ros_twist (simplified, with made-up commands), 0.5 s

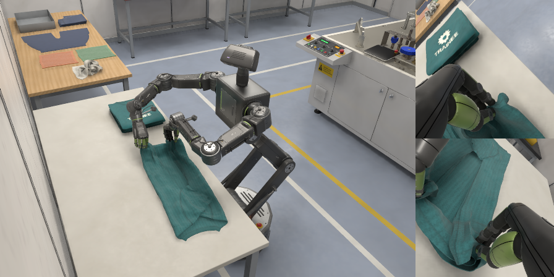R 534 -140 79, 0 0 -100, 8 100 0, 0, tips 14 37 124, 21 50 125, 5 49 126, -13 47 121, -28 49 109. L 365 -121 83, 0 1 -100, 7 100 1, 1, tips 15 -33 125, 22 -48 125, 3 -49 125, -13 -47 121, -28 -49 110. Base. Camera 988 1420 1274, -39 -72 -58, -89 46 2

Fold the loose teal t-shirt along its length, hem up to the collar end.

right_twist: {linear: {x: 0.003, y: 0.014, z: 0.026}, angular: {x: 0.00, y: 0.00, z: 0.00}}
right_gripper: {position: 0.000}
right_thumb: {thumb_x: 0.000, thumb_y: 0.000, thumb_z: 0.000}
right_index: {index_x: 0.000, index_y: 0.000, index_z: 0.000}
right_middle: {middle_x: 0.000, middle_y: 0.000, middle_z: 0.000}
right_ring: {ring_x: 0.000, ring_y: 0.000, ring_z: 0.000}
right_little: {little_x: 0.000, little_y: 0.000, little_z: 0.000}
left_twist: {linear: {x: 0.002, y: 0.014, z: 0.026}, angular: {x: 0.00, y: 0.00, z: -0.02}}
left_gripper: {position: 0.000}
left_thumb: {thumb_x: 0.000, thumb_y: 0.000, thumb_z: 0.000}
left_index: {index_x: 0.000, index_y: 0.000, index_z: 0.000}
left_middle: {middle_x: 0.000, middle_y: 0.000, middle_z: 0.000}
left_ring: {ring_x: 0.000, ring_y: 0.000, ring_z: 0.000}
left_little: {little_x: 0.000, little_y: 0.000, little_z: 0.000}
cmd_vel: {linear: {x: 0.000, y: 0.000}, angular: {z: 0.000}}
